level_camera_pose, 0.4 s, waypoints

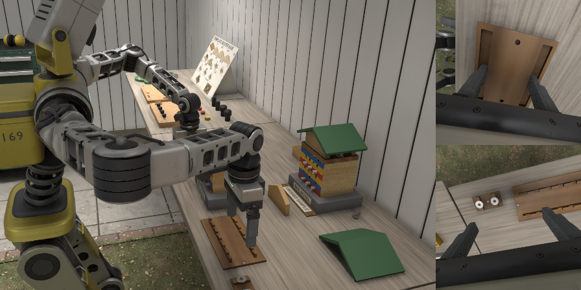R 59 533 758, 0 100 0, -30 0 95, 110. L -89 645 1314, 0 100 0, 94 0 33, 69. Base. Camera 666, 1 41 91, 100 -1 0
R515633439500600500470500595110 L478661579500600500594500533069 B500500500

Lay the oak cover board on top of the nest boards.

L478644578500600500594500533063
